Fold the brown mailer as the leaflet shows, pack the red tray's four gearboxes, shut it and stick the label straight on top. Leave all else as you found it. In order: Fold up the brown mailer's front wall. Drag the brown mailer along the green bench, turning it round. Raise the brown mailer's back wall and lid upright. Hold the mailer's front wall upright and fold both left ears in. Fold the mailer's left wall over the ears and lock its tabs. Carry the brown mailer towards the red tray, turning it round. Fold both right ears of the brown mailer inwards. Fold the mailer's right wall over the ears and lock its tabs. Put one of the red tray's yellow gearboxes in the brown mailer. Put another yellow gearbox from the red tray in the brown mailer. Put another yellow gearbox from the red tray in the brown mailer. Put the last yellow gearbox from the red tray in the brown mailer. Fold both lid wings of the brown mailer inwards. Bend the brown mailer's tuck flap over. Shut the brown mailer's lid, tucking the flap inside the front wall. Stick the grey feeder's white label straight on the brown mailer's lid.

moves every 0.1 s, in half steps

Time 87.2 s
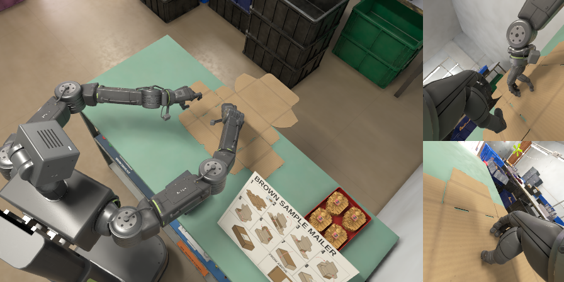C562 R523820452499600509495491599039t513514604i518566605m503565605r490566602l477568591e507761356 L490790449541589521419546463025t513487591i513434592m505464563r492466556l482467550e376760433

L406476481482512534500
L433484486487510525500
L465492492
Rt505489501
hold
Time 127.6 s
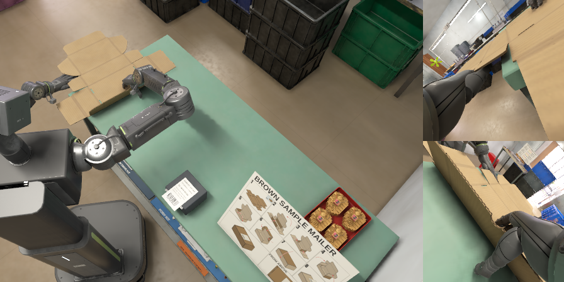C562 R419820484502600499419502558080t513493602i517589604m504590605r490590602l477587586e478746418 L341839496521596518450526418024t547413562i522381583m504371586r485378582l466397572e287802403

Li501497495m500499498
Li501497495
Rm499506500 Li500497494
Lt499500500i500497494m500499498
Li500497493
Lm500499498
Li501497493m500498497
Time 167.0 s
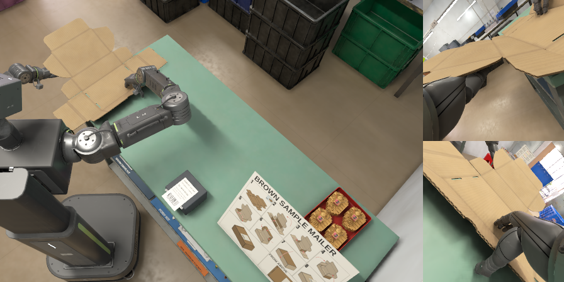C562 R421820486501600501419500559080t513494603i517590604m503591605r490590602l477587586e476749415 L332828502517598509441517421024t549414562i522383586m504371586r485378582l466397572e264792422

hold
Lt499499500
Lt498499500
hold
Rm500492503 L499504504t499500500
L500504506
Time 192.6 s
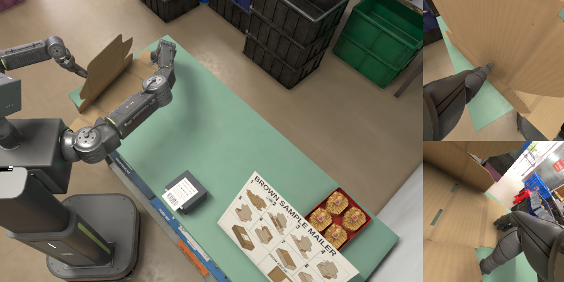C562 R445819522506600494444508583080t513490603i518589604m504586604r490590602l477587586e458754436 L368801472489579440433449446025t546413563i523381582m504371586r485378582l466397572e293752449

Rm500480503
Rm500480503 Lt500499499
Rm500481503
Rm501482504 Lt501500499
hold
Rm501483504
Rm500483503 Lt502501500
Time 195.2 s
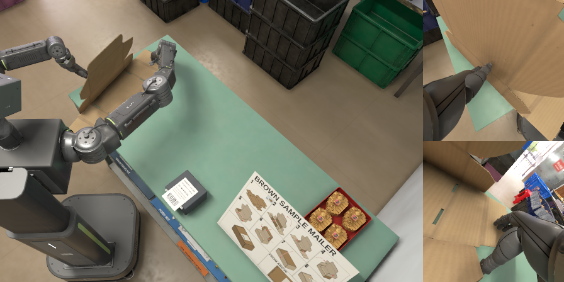C562 R446819522506600494444508583080t512490603i518589604m504588605r490590602l477587586e458754436 L369801472489579440433449446024t546413562i522380581m504371586r485378582l466397572e293752449

Rt500499500
Lt501500500
Rm499494503
Rt501500500 Lt501501500
L504494494500492500500t502501500e491486499
L508484482502480499500e480468499
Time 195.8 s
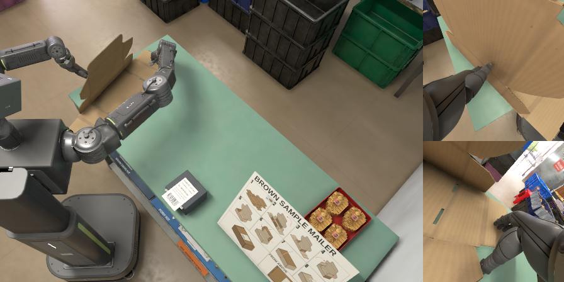C562 R446819522506600494444508582080t513490603i518589604m504588605r490590602l477587586e458754436 L369801472490579440433449445025t546413562i522380581m504371586r485378582l466397572e293751449

Rm499494503e483508512 L511474473504470499500t503501500e471456496
Rm499495503 L516470467503466497500e470458494
L526478465501472497500t501501500
Rm499495503 L541494462499482498500
L551512465t503501500
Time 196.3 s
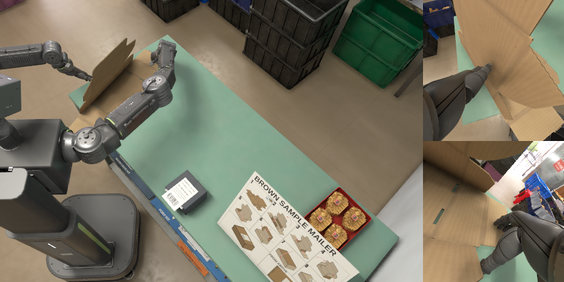C562 R446819522506600494444508582080t512490603i518589604m503589605r490590602l477587586e458754436 L374796464504580441446452431025t545413562i522380581m504371586r485378582l466397572e289744448

Rm499496503 L550522469t505502500
L544526475t500500501i501501501
L536528483498502501500t498499500i502501501
L529526487495504504500i503501502
Rm499497503 L524522491494506506500i504501501
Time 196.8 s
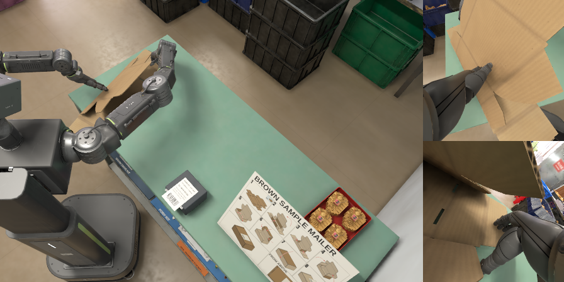C562 R446819522506600494444508582080t512490603i518589604m503589605r490590602l477587586e458754436 L382801459503580440447450432025t547413562i521380581m503371585r485378582l466397572e296746449

L519520495495504508500i503501502
Rt501498499 L518520496495504508500i503500501
L518524496496504512500
Rm500497503 L521528494496504518500i502499499
Rt503497499 L523534494498504524500i502502502m503502502
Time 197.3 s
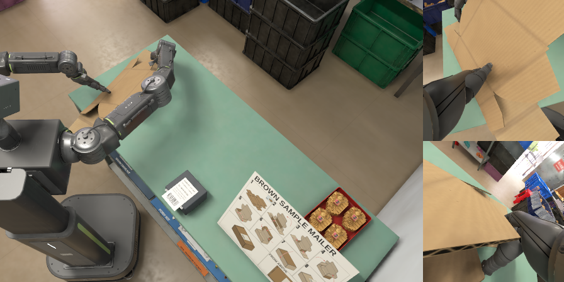C562 R446819521506600494444509582080t510492603i518589604m502589606r490590602l477587586e458754436 L384803458498581441450448430026t547413562i523380582m500369583r485378582l466397572e301746450

R506536494t504497499m501498502 L525542493499506526500
Rt505497499 L523546494496506525500m505504505
R507538495t506497499m502498502 L519548493494506524500i501500500m505503504
R505538496t507496499 L514544497m508504505
Rt507496499 L510540498485508516500m510505507
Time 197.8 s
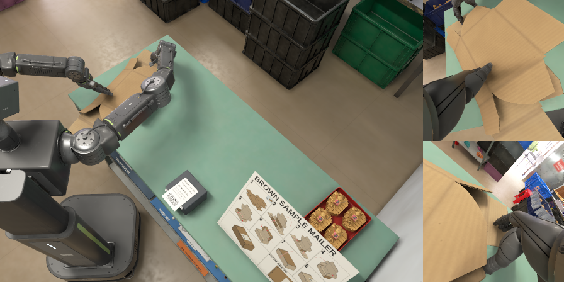C562 R446819521506600494444508583080t511493603i518589604m502591605r490590602l477587586e457755436 L387806457490585449456450425027t547413562i522380582m497367580r485378582l466397572e309743449

R504538499m503496503 Lm511506507
R504540499m503495503 L506534504m512506508
R505512509498500501500t505498499m503495503 L507506508496500501500m513507509
Rt505499499m503495503 L507506508i502500500m514507509
Rt501500499m503495503 Li502500499m514509510
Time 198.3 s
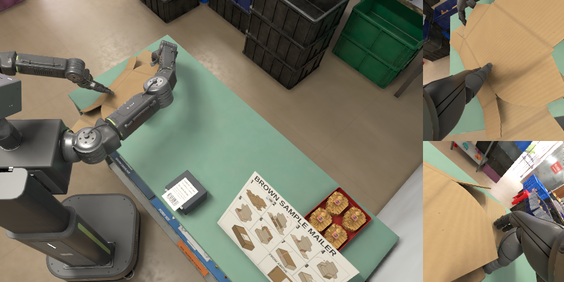C562 R447819522504600496444506583080t515490602i518589604m505588606r490590602l477587586e459755435 L388806458493588453457455422024t547413562i525381583m504372586r485378582l466397572e308741449

Rt502501500 Li499500499m509507507
Rt499501500m500498501 Li499499498m507506505
Rt500500501m499498501 Li499497496
R501512496t499499500m499499500 Li499498497m505506505
Rt499499500 Li498499500m504505505
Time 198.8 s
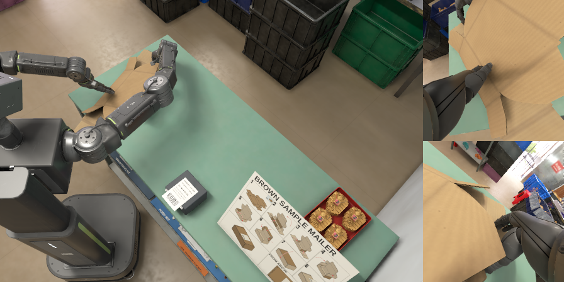C562 R447819522505600495444507583080t513491603i518589604m505588606r490590602l477587586e459754435 L388806459492587452457453423025t547413562i524379580m509372587r485378582l466397572e308742449

Rt503499499m498500500 Li499501501
Li499501502m503505504
Rm498500500
Rt499499499 Lm500505504
Rt503498499m498501500 Lm502506506
Lm501506506
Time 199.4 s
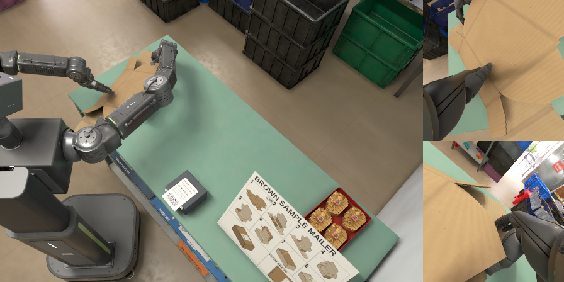C562 R447819522505600495444507582080t513492602i518589604m504588605r490590602l477587586e458754436 L388806459491587451457452423025t547413562i522379581m508372586r485378582l466397572e308742449

Rt503497500m497501501 Lm501506506
Rt502498500m497502501 Lm500506507
Rt501499500
Rt504501500 Lm499505506
Rt504501500m497502500 Lm498504505
Rt503501500m497502500
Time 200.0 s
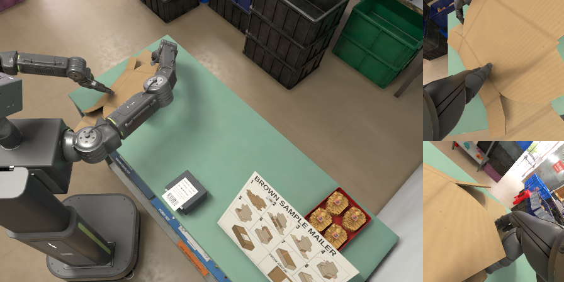C562 R447819522505600495444507582080t513491602i518589604m504589605r490590602l477587586e458754436 L388806458491587451457453423025t547413562i522379581m507372586r485378582l466397572e308742449

Rt502500500 Lm497504504
Rt500501500m497502500 Li500499499m497503503
Rt503500500 Lm497503503
Li501500499m497504504
Rt503501500m497502501 Li501501500
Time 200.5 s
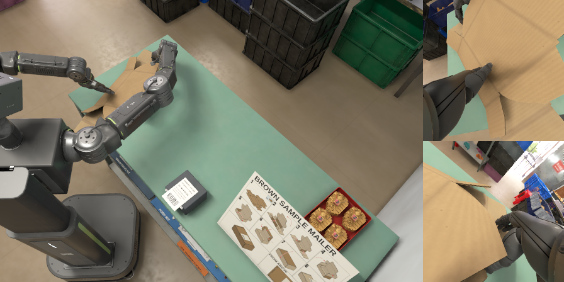C562 R447819522505600495444507582080t513492602i518589604m503589605r490590602l477587586e458754436 L388806458491587451457452424026t547413562i522378580m504371586r485378582l466397572e308742449

Rt502501500 Li501500499
Rt500501500m497503501 Li501501501
Rt504500500 Li501500501
Rt503499500m497503500
Li501502502
Li501501501m501504504
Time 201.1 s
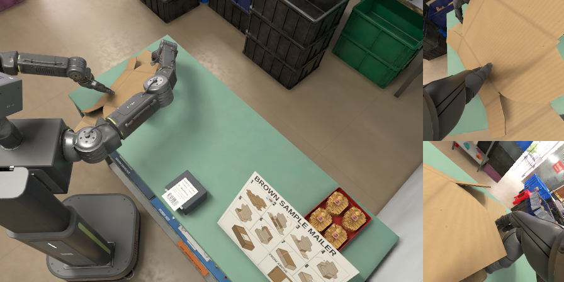C562 R447819522505600495444507582080t513493603i518589604m503589606r490590602l477587586e458754436 L388806458491586451457452424025t547413562i522378580m502372586r485378582l466397572e309742449

Rt501500500m497503500
Rt500501500 Li501503503m501503503
Rt503500500
Rm497504500 Lm502503503
Rt502500500
hold
Rt499500500m497504499
Rt503500500 Li500503504m502503503
hold
Rm498503500
Rt499500500 Li500504504m503502503
Rt503499500
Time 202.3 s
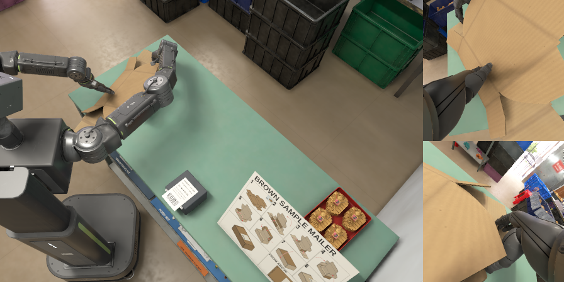C562 R447819522505600495444507582080t513494603i518589604m503590605r490590602l477587586e458754436 L388806459491586451457452424025t547413562i523379581m503372587r485378582l466397572e308742449

Rt503499500 Li500504504
Rt502500500 Lm503502502
Li500504505
Rt499501500m498502501 Lm503501501
Rt503500500m499502501
Rt503500500 Lm503501501
Li499504504
Rt502500500 Lm503501500
Rt501500500
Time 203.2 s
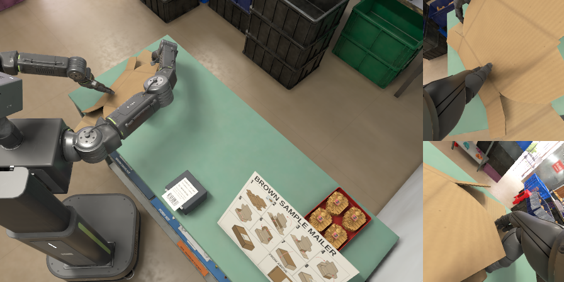C562 R447819522505600495444507582080t514494603i518589604m503590605r490590602l477587586e458754436 L388806459491586451457452423025t547413562i523379581m503372587r485378582l466397572e308742449

Rt499500500 Li499504505m503500500
Rt503499500
Rt502499500 Li499505505
Rt502500500 Li499503504
Rt501500500
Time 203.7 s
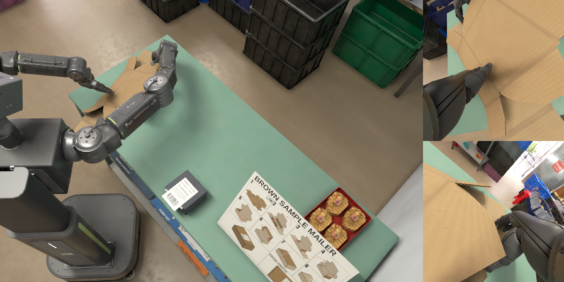C562 R447819522505600495444507582080t514493603i518589604m503590605r490590602l477587586e458754436 L388806459491586450457452424025t547413562i522379581m504372586r485378582l466397572e308742449

Rt499500500 Li499504504
Rt503500500 Li499507506
Rt503500500
Rt502500500m499501501 Li500505504
R499512496 Li500505505
R499518496t501500500 Li500504504m503500500
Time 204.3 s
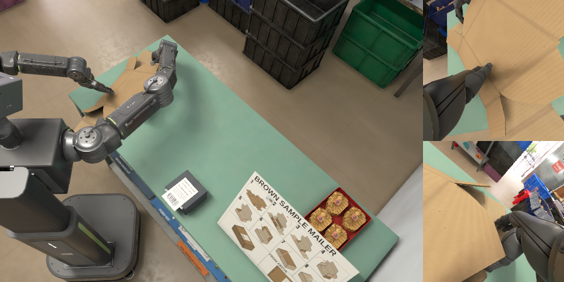C562 R447819522505600495444507582080t514493603i518589604m503590605r490590602l477587586e458754436 L388806459491586451457452423025t547413562i522380581m504372586r485378582l466397572e308742449

R499524496t499500499 L497504497i500503504
Rt502499500 L487496498489502493500
L477488500483502483500
Rt502499500m499502501 L469482503479500476500i500505505
R499522496t501500500 L466478506480498473500m501500501
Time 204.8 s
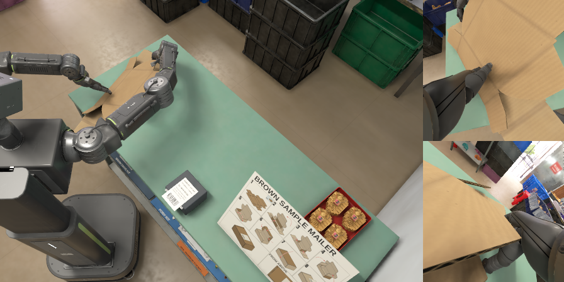C562 R447820522504600496444505583080t513492603i518589604m504590605r490590602l477587586e459755435 L386804458498584445453451427024t547413562i522382583m506371585r485378582l466397572e302744450

Rt503501500 L463474505492496477500m499500500
L455470506507494485500i501500501m498500500
Rt502500500 L444468510522492490500i501498498m498500500
Rt501500500 L430470517531490493500i500497496m498500500e418460479
Rt499500500 L416484526537492495500i500497497
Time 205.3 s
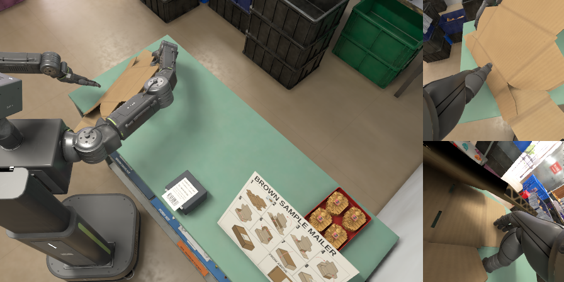C562 R447820522504600496444505583080t514493603i518589604m503589605r490590602l477587586e459755435 L376798460511587451451462422024t547413562i523382584m504371586r485378582l466397572e286742447

Rt503500500 L409502531540496498500i500498498
Rt503500500 L408526533542502498500i500499499
L412542534540506498500
Rt502500500 L416528539534508500500
Rt501500500 L419504546527508505500e436494464
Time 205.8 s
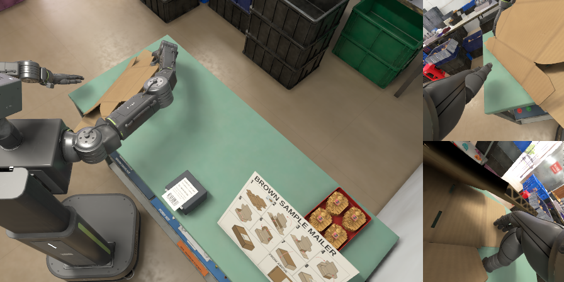C562 R447820522504600496444505583080t514493603i518589604m503589605r490590602l477587586e458755435 L355803469513597481449490414025t547413562i523379581m503371586r485378582l466397572e267743440

Rt499500500 L418482551524506506500e447482464
Rt503500500 L418472551522506509500
Rt503500500m499503501 L416468545520506508500
Rt502500500 L416464539520506508500
Rt501500500 L413462531520506508500
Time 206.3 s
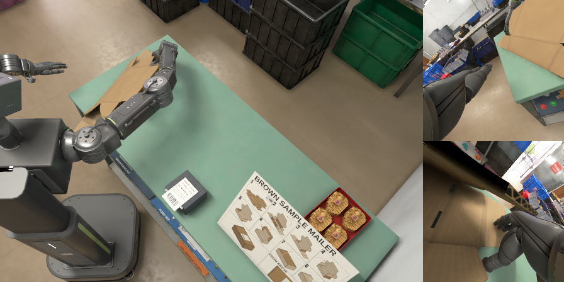C562 R447820522504600496444505583080t514493603i518589604m503589605r490590602l477587586e458755436 L338797478508600495446500416025t547413562i523379581m503371586r485378582l466397572e255739431

Rt499500499 L417462524520506508500
Rt503499500 L442472515515504505500
Rt503499500
Rt503498500m500503501
Rt502499500
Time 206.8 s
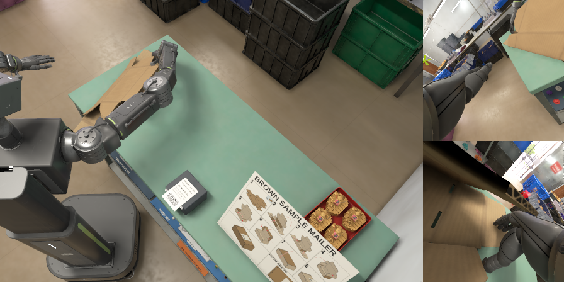C562 R447820522504600496444506583080t513493603i518589604m503589605r490590602l477587586e458755436 L327792482504600505444506418025t547413562i523379581m503371586r485378582l466397572e247738424

Rt499500500
Rt503500500m500504502
Rt502500500
Rt501500500
R501524496t503500500
Rt502500500m499504500
hold
Rt498500500m499505500
Rt502500499
Rt502500499
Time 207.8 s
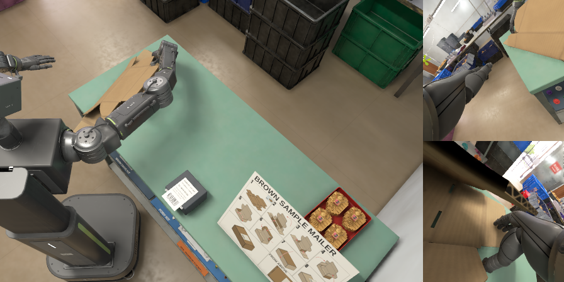C562 R447820522504600496444505583080t514494603i518589604m504589605r490590602l477587586e458755436 L327792482504600504444506418025t547413562i523379581m503371586r485378582l466397572e247738424

Rt501499500
Rt499499500
Rt503498500
Rt503499500m499505500
Rt501500500
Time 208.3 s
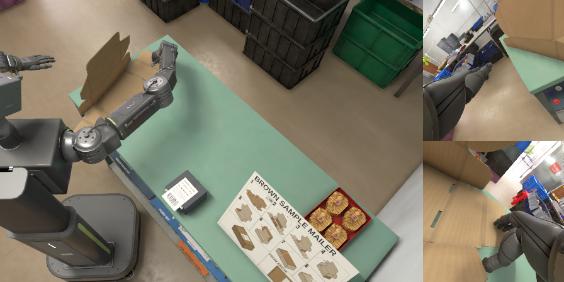C562 R447820522504600497444505583080t513493603i518589604m504590605r490590602l477587586e458755435 L327792482504600504444506418025t547413562i523379581m503371586r485378582l466397572e247738424

Rt503500500
hold
Rt502500500
Rt501500500
Rt499500500
Rt503499500m498505501
Rt503499500
Rt503499500
Rt501500500
Rt503499499
Rt502499499
Rt501499499
Rt503498500
Rt502499500
hold
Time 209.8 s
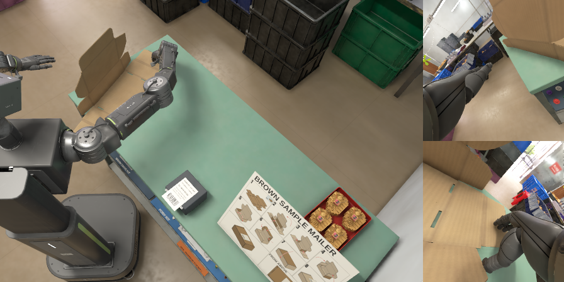C562 R447820522504600497444505583080t514493603i518589604m503589605r490590602l477587586e458755435 L327792482504600504444506418025t547413562i523379581m503371586r485378582l466397572e247738424

Rt499500500
Rt503500500
Rt503500500
Rt502500500
hold
Rt499500500
Rt503499500
Rt503499499m499506500
hold
Rt500499499
Rt499498499
Rt502498500m498506500
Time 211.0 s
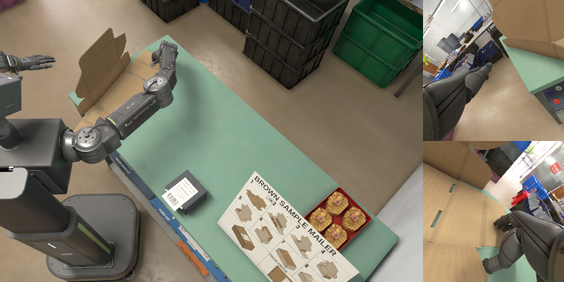C562 R447820522504600497444505583080t513494603i518589604m503590605r490590602l477587586e458755435 L327792482504600504444506418025t547413562i523379581m503371586r485378582l466397572e247738424

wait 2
Rt501500500
Rt499500500
Rt503500500
Rt503500500
Rt502500500
hold
Rt499500500
R502506499t503499500
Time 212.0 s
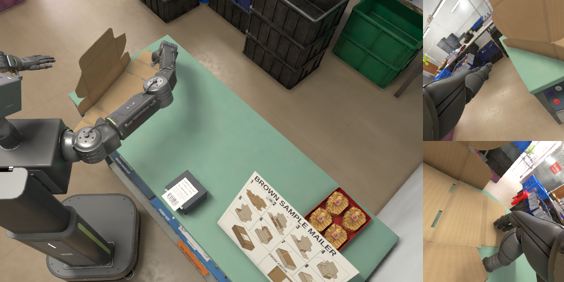C562 R447820522504600497444505583080t513493603i518589604m503590605r490590602l477587586e458755435 L327792482504600504444506418025t547413562i523379581m503371586r485378582l466397572e247738424

R504486505t501502502i499497501m499503501r500498500l500499501
R512452509496492499500t500508502i499489501m500494500r500493500l500495503
R520414508501482504500t498512501i500485501m500486500r500487500l500491505
R523386492508472510500i500488500r500487500l500491504
R520382474509468512500t499507499i500489500m500489500r500488500l500491503
